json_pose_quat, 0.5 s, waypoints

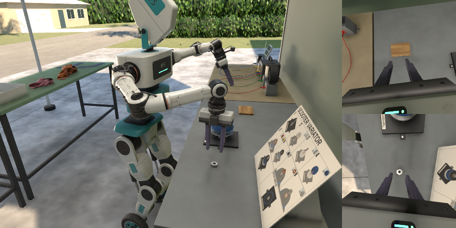R 542 -294 92, -1 0 -100, 100 5 -1, 46. L 449 353 190, 41 11 -91, 27 -96 0, 46. Base. Camera 781 -1136 625, -43 81 -40, 89 45 -3
{"right": {"position": [0.542, -0.294, 0.092], "rotation": [0.002, -0.690, -0.724, 0.002], "gripper": 0.046}, "left": {"position": [0.449, 0.353, 0.190], "rotation": [0.029, -0.967, -0.133, -0.214], "gripper": 0.046}, "base": [0.000, 0.000, 0.000]}

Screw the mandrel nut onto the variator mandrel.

{"right": {"position": [0.544, -0.294, 0.017], "rotation": [0.000, -0.691, -0.723, 0.001]}}
